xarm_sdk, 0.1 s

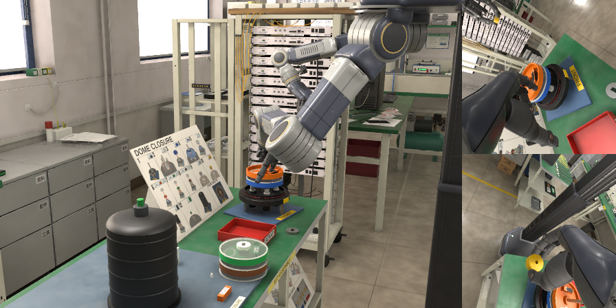R 410 -364 287, 0 0 -100, -95 32 0, 24, tips 15 25 124, 23 64 125, 6 64 126, -10 43 56, -22 42 51. L 424 -9 180, 34 -6 -94, 1 100 -7, 64, tips 15 8 124, 15 -98 125, 6 -44 74, -10 -40 65, -22 -39 59. Base. Camera -111 1341 611, 42 -87 -25, -90 -44 0
right.set_servo_cartesian([409.5, -363.5, 287.5, 179.9, -0.1, -108.7])
right.set_gripper_position(210)
right.move_thumb(15.1, 25.3, 124.3)
right.move_index(23.4, 64.1, 125.3)
right.move_middle(6.0, 63.8, 125.5)
right.move_ring(-10.5, 43.1, 56.1)
right.move_little(-21.9, 41.9, 50.9)
left.set_servo_cartesian([423.6, -8.8, 180.3, -176.0, 19.7, -179.1])
left.set_gripper_position(571)
left.move_thumb(15.4, 8.4, 123.9)
left.move_index(15.0, -98.3, 125.2)
left.move_middle(6.3, -43.7, 74.2)
left.move_ring(-9.6, -40.4, 65.5)
left.move_little(-21.7, -39.3, 59.2)
base.move(0.0, 0.0, 0.0)

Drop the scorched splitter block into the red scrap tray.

right.set_servo_cartesian([409.6, -364.0, 287.4, 179.9, 0.0, -108.7])
right.set_gripper_position(78)
right.move_thumb(17.0, 42.3, 120.1)
right.move_index(21.9, 54.0, 122.3)
right.move_middle(5.8, 57.0, 122.7)
right.move_ring(-10.7, 43.4, 56.0)
right.move_little(-21.4, 41.9, 50.8)
left.set_servo_cartesian([427.6, -40.2, 181.2, -177.8, 25.3, -185.5])
left.set_gripper_position(400)
left.move_thumb(15.4, -5.5, 124.4)
left.move_index(15.0, -85.3, 125.5)
left.move_middle(6.3, -43.7, 74.3)
left.move_ring(-9.6, -40.5, 64.9)
left.move_little(-21.5, -38.9, 59.4)
base.move(0.0, -0.1, 0.0)
